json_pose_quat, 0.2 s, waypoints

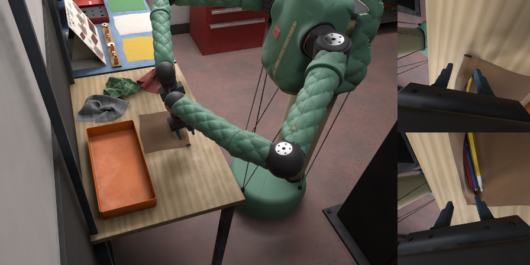R 632 -8 913, -24 4 -97, 97 1 -24, 50. L 640 175 910, -25 -4 -97, 97 0 -25, 50. Base. Camera 967 1176 2011, -25 -65 -72, -95 31 5
{"right": {"position": [0.632, -0.008, 0.913], "rotation": [0.102, -0.701, -0.702, 0.070], "gripper": 0.050}, "left": {"position": [0.640, 0.175, 0.910], "rotation": [0.073, -0.701, -0.702, 0.102], "gripper": 0.050}, "base": [0.000, 0.000, 0.000]}

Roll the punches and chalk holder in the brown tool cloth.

{"right": {"position": [0.618, 0.001, 0.911], "rotation": [0.017, -0.706, -0.707, -0.029]}, "left": {"position": [0.628, 0.175, 0.908], "rotation": [-0.029, -0.707, -0.706, 0.017]}}
